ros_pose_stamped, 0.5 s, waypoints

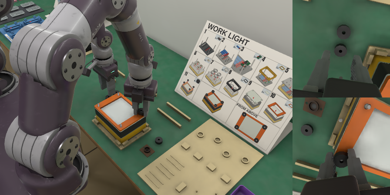R 402 -53 895, 0 0 -100, -56 83 0, 23. L 407 153 857, 1 0 -100, 1 -100 0, 38. Base. Camera -6 -555 1543, 48 56 -67, 76 -65 0
right_pose: {position: {x: 0.4023, y: -0.0530, z: 0.8954}, orientation: {x: -0.295, y: 0.956, z: 0.002, w: 0.002}}
right_gripper: {position: 0.0232}
left_pose: {position: {x: 0.4065, y: 0.1526, z: 0.8569}, orientation: {x: 1.000, y: 0.007, z: 0.003, w: 0.002}}
left_gripper: {position: 0.0377}
base: {forward: 0.0000, left: 0.0000, turn_left: 0.000}

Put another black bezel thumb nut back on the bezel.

right_pose: {position: {x: 0.4018, y: -0.0529, z: 0.8958}, orientation: {x: -0.755, y: 0.655, z: 0.000, w: 0.002}}
right_gripper: {position: 0.0342}
left_pose: {position: {x: 0.4063, y: 0.1526, z: 0.8570}, orientation: {x: 1.000, y: 0.007, z: 0.003, w: 0.002}}
base: {forward: -0.0003, left: -0.0001, turn_left: 0.000}
